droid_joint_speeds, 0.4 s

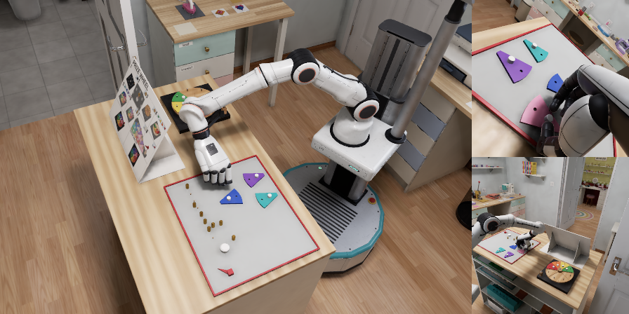R joints 35 48 68 7 98 -152, 628 -249 13, 2 3 -100, 25 97 3, 10, tips 25 43 155, 25 87 157, 9 62 105, -14 57 94, -30 56 84. Torso joints 464. Base. Camera 1360 394 1267, -52 -40 -75, -65 75 5

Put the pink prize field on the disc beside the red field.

[0.00, 0.02, 0.00, 0.01, -0.02, 0.00, 0.99, 0.000, 0.011, 0.000, 0.003, -0.014, 0.000, 0.000, 0.000, 0.000, 0.000, 0.000, 0.000, 0.000, 0.000, 0.000, 0.000, 0.000, 0.000, 0.000]
